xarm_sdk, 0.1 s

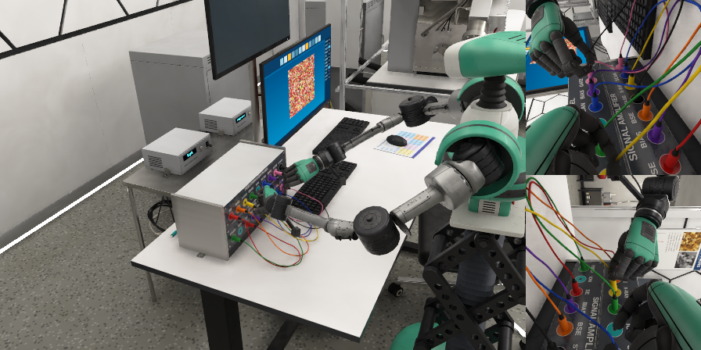R 637 9 146, 81 20 -56, -4 96 28, 8, tips 18 31 106, 18 64 108, 7 44 74, -10 40 66, -21 39 60. L 675 167 140, 84 -8 -54, 4 100 -9, 0, tips 17 -39 107, 20 -51 108, 7 -45 65, -10 -42 57, -21 -42 52. Base. Camera 1 1392 1031, 41 -78 -48, -90 -43 -6
right.set_servo_cartesian([636.8, 9.0, 146.5, 153.2, 51.4, 161.1])
right.set_gripper_position(72)
right.move_thumb(17.9, 30.6, 106.5)
right.move_index(17.6, 63.7, 107.9)
right.move_middle(6.6, 43.7, 73.9)
right.move_ring(-9.9, 39.9, 66.1)
right.move_little(-21.1, 39.4, 59.5)
left.set_servo_cartesian([675.3, 167.0, 140.0, -170.6, 57.0, -174.2])
left.set_gripper_position(0)
left.move_thumb(17.5, -39.3, 106.7)
left.move_index(19.9, -50.9, 108.2)
left.move_middle(6.8, -44.8, 64.7)
left.move_ring(-9.9, -42.4, 57.4)
left.move_little(-21.4, -41.5, 52.1)
base.move(0.0, 0.0, 0.0)

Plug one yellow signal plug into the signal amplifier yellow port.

right.set_servo_cartesian([637.1, 8.9, 146.3, 153.2, 51.4, 161.1])
right.set_gripper_position(76)
right.move_thumb(17.9, 30.5, 106.5)
right.move_index(17.6, 64.1, 108.1)
right.move_middle(6.6, 43.7, 74.1)
right.move_ring(-10.0, 40.1, 65.6)
right.move_little(-21.7, 39.4, 59.6)
left.set_servo_cartesian([676.9, 168.1, 140.4, -170.5, 57.0, -174.1])
left.set_gripper_position(2)
left.move_thumb(17.8, -43.6, 104.6)
left.move_index(20.0, -46.1, 105.2)
left.move_middle(6.8, -44.8, 64.3)
left.move_ring(-10.0, -42.8, 57.4)
left.move_little(-21.0, -41.6, 52.3)
base.move(-0.1, 0.0, 0.0)
